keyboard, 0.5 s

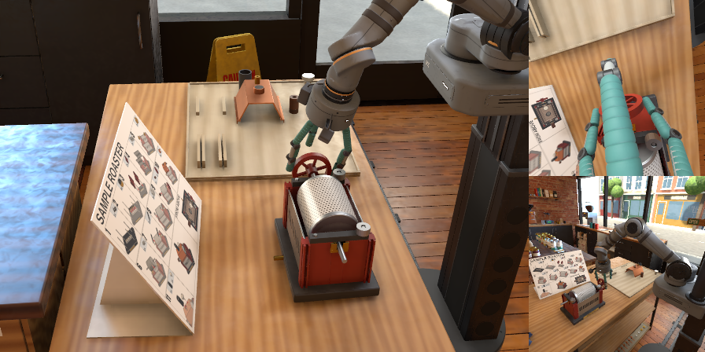R 119 746 1220, -19 95 24, 84 3 55, 101. Base. Camera 877, 1 54 84, 100 -2 0

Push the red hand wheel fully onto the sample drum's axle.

> s4 x9
